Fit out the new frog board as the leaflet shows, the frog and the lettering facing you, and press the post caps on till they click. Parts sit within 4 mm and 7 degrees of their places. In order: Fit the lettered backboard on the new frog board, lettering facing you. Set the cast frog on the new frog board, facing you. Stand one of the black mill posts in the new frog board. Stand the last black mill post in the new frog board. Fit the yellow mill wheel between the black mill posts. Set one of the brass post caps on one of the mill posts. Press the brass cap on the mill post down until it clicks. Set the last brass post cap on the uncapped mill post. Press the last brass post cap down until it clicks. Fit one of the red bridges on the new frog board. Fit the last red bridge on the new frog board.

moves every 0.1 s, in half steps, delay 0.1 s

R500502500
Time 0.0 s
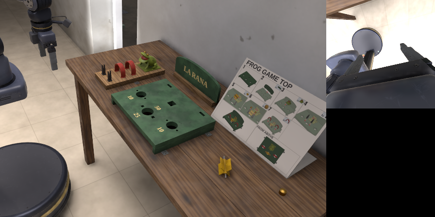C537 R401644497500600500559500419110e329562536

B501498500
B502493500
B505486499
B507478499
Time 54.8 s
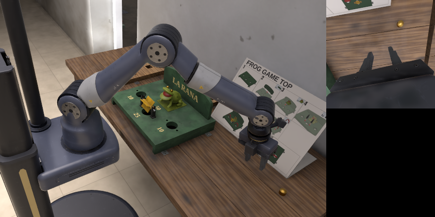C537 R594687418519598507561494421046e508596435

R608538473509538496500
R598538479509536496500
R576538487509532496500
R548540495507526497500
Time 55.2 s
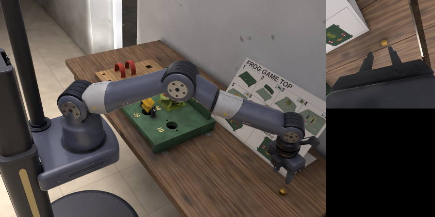C537 R615694413523597508538499408046e521620431

R524530500504516498500
R509514500501506497500
hold
hold
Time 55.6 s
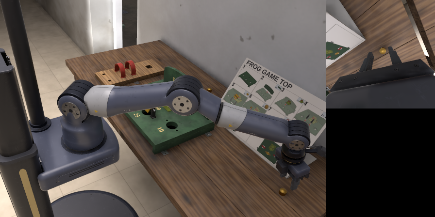C537 R618698413525597508531500405046e523626430

R498502501500500500496
R497516499
R496532495
R496544495
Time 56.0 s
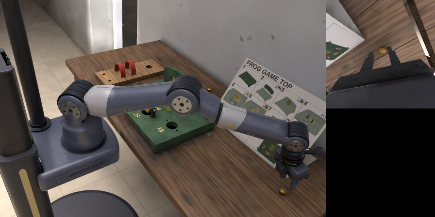C537 R617701412524597508531500405042e523627430

R497544497
R498542501
R500534500
R498522501
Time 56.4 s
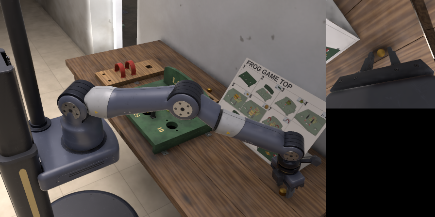C537 R617710412524597508531500405042e524631430

hold
hold
R500500500500500500460
R500500500500500500460
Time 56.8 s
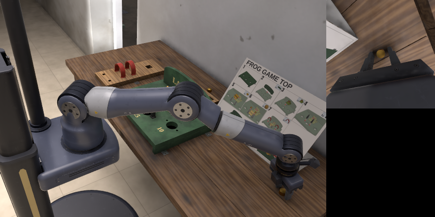C537 R617711412524597508531500405042e524631430

R500500500500500500460
R500500500499500498467
R498502501
hold
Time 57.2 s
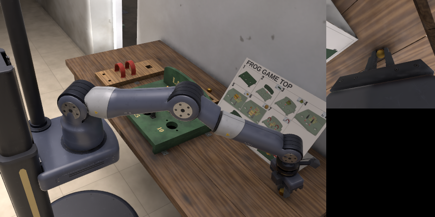C537 R617710412525596508531500405023e524630430

hold
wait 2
R498488501
R495472502501496502500
R478462514499480503500
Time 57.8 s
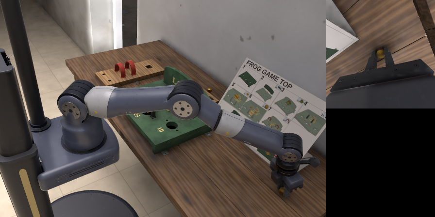C537 R617708412524597508532500405023e524628430

R454462530495466504500
R427460551494456505500
R407462562494454505500
R397462569495454504500
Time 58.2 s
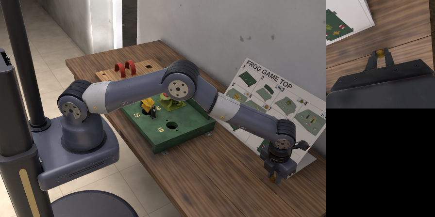C537 R600698424518598511562497421023e516608434

R395466572496456506500
R396468572496458506500
R396470572498460505500
R396472570500460504500
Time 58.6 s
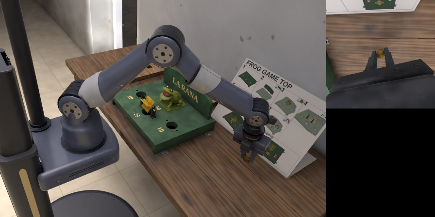C537 R581692438513598513581498441023e503589442

R397472569500460504500
R396474572500460504500
R396476572500462504500
R396476572502462504500
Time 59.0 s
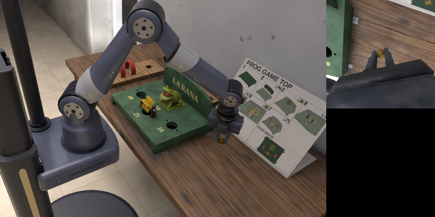C537 R556685455505599515595499470023e488576449

R398476571502460504500
R396476572502460504500
R396478572503460503500
R396480572505458502500
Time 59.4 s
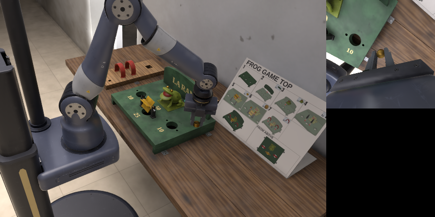C537 R534680470499598518600501500023e472568455

R396482572506458504500
R398484571506458504500
R396488572505454502500
R402494569508452503500
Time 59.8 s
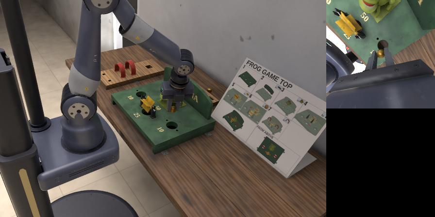C537 R512676486492598519595501533023e457563457

R410502563510452502500
R440514543510462502500
R472522521507476501500
R493518508503488501500
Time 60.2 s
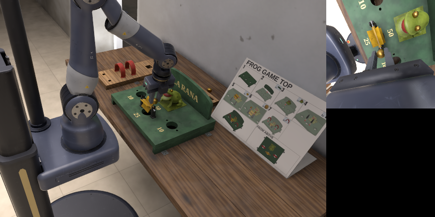C537 R501679493486597522585500553023e453563458

hold
hold
hold
R502512499
R501520497
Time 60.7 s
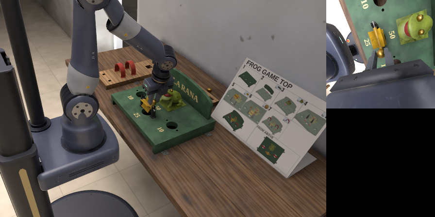C537 R501680494486597522584500555023e455563459

R501520497501500502500
R502516499
R502516499
R500518500
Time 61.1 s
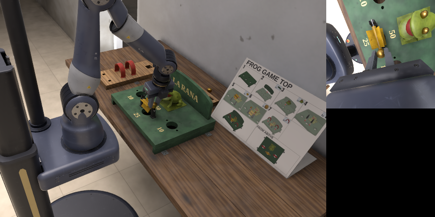C537 R501684493485596522584501555023e458564460

R500512500
hold
hold
hold
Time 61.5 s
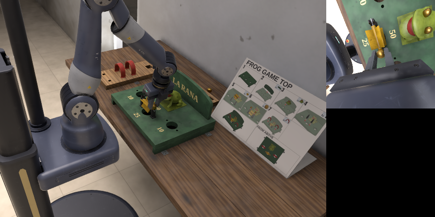C537 R501685493485596522584500555023e459564461

R500504500500500500510
R500504500500500500508
hold
hold
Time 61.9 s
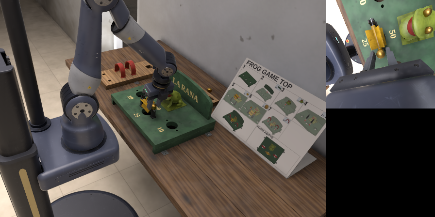C537 R501685493485596522584500555031e459564461

R501496497493500494500
R503486497478500486500
R503480497471500480500
R501480497473500479500
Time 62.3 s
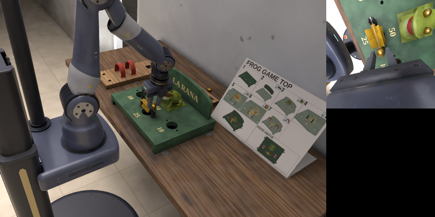C537 R502682493495600507584500555031e454563460

R501486497481500487469
R502496499491500495500
hold
hold
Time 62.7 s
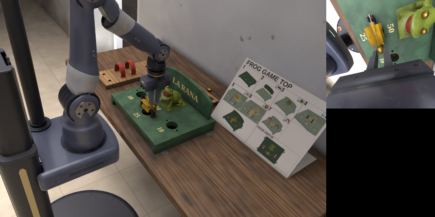C537 R502680493499600500584500555004e451563460

hold
hold
R500504500
R500512500
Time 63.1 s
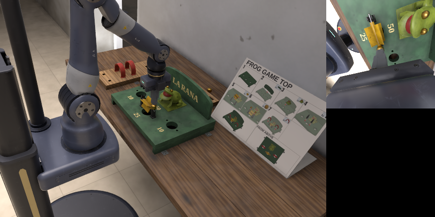C537 R502681493499600501584500555000e451563460

R499518498
R499522498
R499526498
hold
